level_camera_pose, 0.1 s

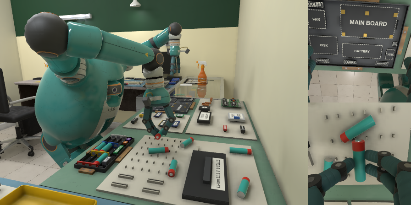R 16 261 674, 10 99 -5, -93 11 35, 12, tips 0 -15 145, 12 14 146, -12 14 146. L 116 123 1244, 0 100 0, -29 0 -96, 126, tips 0 75 145, 12 -74 147, -12 -74 147. Base. Camera 327, 0 24 97, 100 2 0
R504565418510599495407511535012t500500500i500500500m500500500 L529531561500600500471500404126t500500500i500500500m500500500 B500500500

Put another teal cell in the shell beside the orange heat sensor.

R501566419509600497404510528000t500511495i500491497m500492497
